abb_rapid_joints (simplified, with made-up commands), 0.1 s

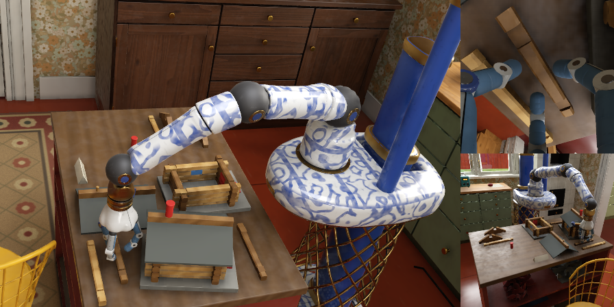R joints -18 71 -18 59 21 53 -122, 657 97 37, 0 0 -100, -51 86 0, 38, tips 0 -27 147, 23 13 147, -23 14 146. Torso joints 545. Base. Camera 878 1086 1077, -36 -74 -57, -93 32 17
MoveAbsJ [-17.7,70.7,-17.6,58.7,20.6,53.4,-121.7], v10, fine, tool0;
g_MoveTo 38.0;
Set_thumb [0.0,-27.1,146.8];
Set_index [23.2,13.4,146.7];
Set_middle [-23.5,13.7,146.2];
Set_torso [544.7];
Set_base [0.0,0.0,0.0];

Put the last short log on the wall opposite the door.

MoveAbsJ [-17.3,72.8,-17.1,57.2,20.6,52.5,-121.5], v150, fine, tool0;
g_MoveTo 28.8;
Set_thumb [0.0,-21.9,146.8];
Set_index [19.7,11.0,146.7];
Set_middle [-19.5,11.7,146.2];
Set_base [-0.1,0.0,0.0];
